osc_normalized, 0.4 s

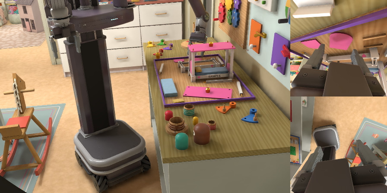R 323 -256 254, 0 0 -100, 0 -100 0, 94. L 274 524 49, 24 -45 -86, 88 47 0, 74. Base. Camera 1629 -624 667, -77 44 -45, 53 85 -7

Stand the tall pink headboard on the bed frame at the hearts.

[0.000, 0.000, 0.000, 0.000, 0.000, 0.000, -1.00, -0.001, 0.012, -0.069, -0.008, 0.004, 0.004, -0.57, 0.000, 0.000, 0.000]
